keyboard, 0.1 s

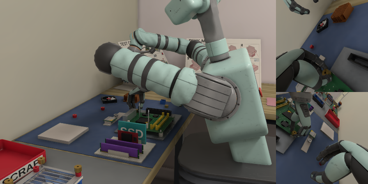R -42 318 1328, 0 100 0, -60 0 -80, 25, tips 12 20 104, 20 58 106, 5 58 106. L -8 411 1177, 0 100 0, 78 0 -63, 9, tips 16 -29 104, 19 -53 105, 4 -49 103. Base. Camera 449, 0 27 96, 100 0 0

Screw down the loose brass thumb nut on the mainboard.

L> d1 w1 e4 x9
